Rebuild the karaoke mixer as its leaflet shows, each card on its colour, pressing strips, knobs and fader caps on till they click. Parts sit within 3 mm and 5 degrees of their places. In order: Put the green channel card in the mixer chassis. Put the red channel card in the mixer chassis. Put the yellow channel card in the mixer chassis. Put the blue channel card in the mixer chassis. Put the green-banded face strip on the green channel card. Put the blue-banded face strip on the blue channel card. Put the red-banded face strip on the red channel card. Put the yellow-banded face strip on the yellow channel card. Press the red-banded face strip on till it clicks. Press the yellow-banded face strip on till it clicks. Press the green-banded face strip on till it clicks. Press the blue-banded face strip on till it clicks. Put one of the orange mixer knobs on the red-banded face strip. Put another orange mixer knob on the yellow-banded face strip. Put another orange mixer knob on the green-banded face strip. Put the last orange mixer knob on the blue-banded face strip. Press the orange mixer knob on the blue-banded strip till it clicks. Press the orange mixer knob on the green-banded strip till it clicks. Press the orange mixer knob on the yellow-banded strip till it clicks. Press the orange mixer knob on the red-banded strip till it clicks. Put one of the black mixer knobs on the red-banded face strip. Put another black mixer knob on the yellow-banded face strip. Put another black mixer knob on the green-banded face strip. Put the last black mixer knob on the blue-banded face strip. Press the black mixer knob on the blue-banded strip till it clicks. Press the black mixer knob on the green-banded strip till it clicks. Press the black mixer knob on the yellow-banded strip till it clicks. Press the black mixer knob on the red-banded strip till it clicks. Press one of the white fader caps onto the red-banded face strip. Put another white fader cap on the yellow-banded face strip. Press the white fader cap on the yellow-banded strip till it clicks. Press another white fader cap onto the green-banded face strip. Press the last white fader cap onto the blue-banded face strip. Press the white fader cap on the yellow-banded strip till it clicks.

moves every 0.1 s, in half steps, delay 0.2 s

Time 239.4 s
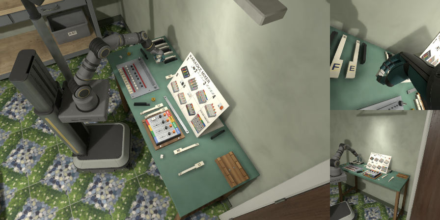C559 R496786515501600501599500484018t513524604i520554605m505554605e418710467

R497496350498478501500t501509498
R497498350498478501500t501510498m500496499
R499500349498478501500i500496499
R497500350500478500500m500495499
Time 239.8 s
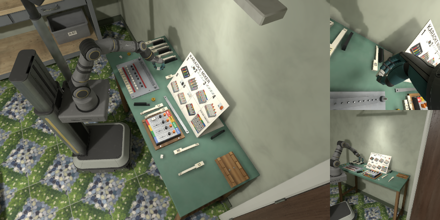C559 R495785495501600500600500494017t513524604i519554605m505553605e411702455

R499500349500478500500
R499498349500478500500
R499498349500478500500
R500498351500478500500
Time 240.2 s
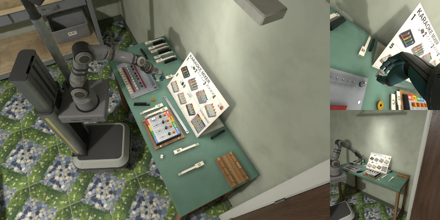C559 R494785469500600501600500508017t513524604i520554605m505553605e404698446

R500498351497478499500e489498431
R501500348497476499500e493504426
R500500346500476500500t500508498m500496498
R500498346500476500500t500506498i499497499m500497498
